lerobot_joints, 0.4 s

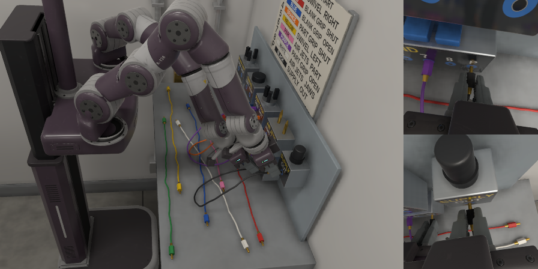R joints 20 48 -26 129 108 13 -127, 539 -314 183, 57 1 -82, 3 -100 1, 13. L joints -49 59 20 64 -83 30 119, 533 -187 62, 68 -3 -74, -5 -100 0, 15. Torso joints 784. Base. Camera 175 -955 888, 16 74 -65, 99 -13 9
{"right_j1.pos": 19.9, "right_j2.pos": 48.4, "right_j3.pos": -26.5, "right_j4.pos": 129.1, "right_j5.pos": 108.5, "right_j6.pos": 12.6, "right_j7.pos": -127.4, "right_grip.pos": 14, "left_j1.pos": -48.9, "left_j2.pos": 59.3, "left_j3.pos": 19.8, "left_j4.pos": 64.4, "left_j5.pos": -83.0, "left_j6.pos": 29.6, "left_j7.pos": 119.5, "left_grip.pos": 15, "t1.pos": 784.0, "forward.pos": 0.0, "left.pos": 0.0, "turn_left.pos": 0.0}

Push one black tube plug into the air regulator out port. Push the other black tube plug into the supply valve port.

{"right_j1.pos": 19.2, "right_j2.pos": 48.6, "right_j3.pos": -24.0, "right_j4.pos": 124.8, "right_j5.pos": 102.2, "right_j6.pos": 11.8, "right_j7.pos": -120.3, "right_grip.pos": 0, "left_j1.pos": -47.7, "left_j2.pos": 61.4, "left_j3.pos": 17.8, "left_j4.pos": 62.7, "left_j5.pos": -80.9, "left_j6.pos": 29.0, "left_j7.pos": 116.0, "left_grip.pos": 1, "t1.pos": 783.9, "forward.pos": 0.0, "left.pos": 0.0, "turn_left.pos": 0.0}
